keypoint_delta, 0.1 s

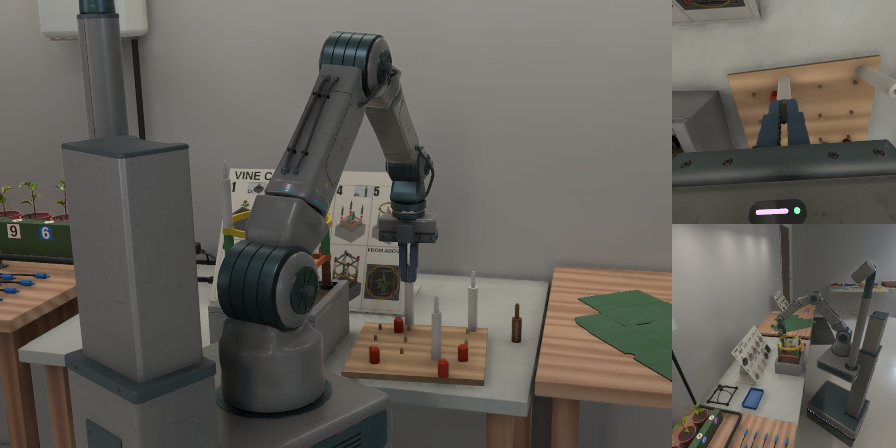R 131 504 1595, 0 100 1, 97 0 -23, 7. Base. Camera 1367, -1 24 97, 100 3 0

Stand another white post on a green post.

R495457502506500498493500501 B500500500
